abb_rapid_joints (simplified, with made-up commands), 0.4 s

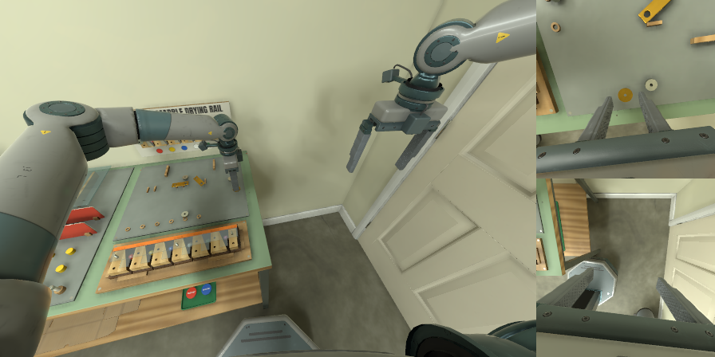R joints -26 135 29 122 -57 67 -133, 474 -322 277, 0 0 -100, 0 -100 0, 128. L joints 94 21 -110 85 -84 71 -19, 661 95 41, 0 0 -100, 99 15 0, 52. Torso joints 726. Base. Camera 136 -7 597, 70 -5 -72, -7 -100 0
T_ROB_R: MoveAbsJ [-25.8,134.7,29.1,122.0,-57.1,66.6,-133.4], v10, fine, tool0;
T_ROB_R: g_MoveTo 128.0;
T_ROB_L: MoveAbsJ [94.3,21.2,-110.4,85.4,-84.4,71.3,-18.7], v10, fine, tool0;
T_ROB_L: g_MoveTo 52.2;
Set_torso [726.1];
Set_base [0.0,0.0,0.0];

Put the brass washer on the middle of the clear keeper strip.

T_ROB_R: MoveAbsJ [-26.0,134.7,29.0,122.1,-57.2,66.4,-133.4], v10, fine, tool0;
T_ROB_L: MoveAbsJ [92.5,20.6,-111.8,84.4,-85.5,69.1,-18.8], v60, fine, tool0;
Set_torso [727.3];
Set_base [0.1,0.0,0.0];
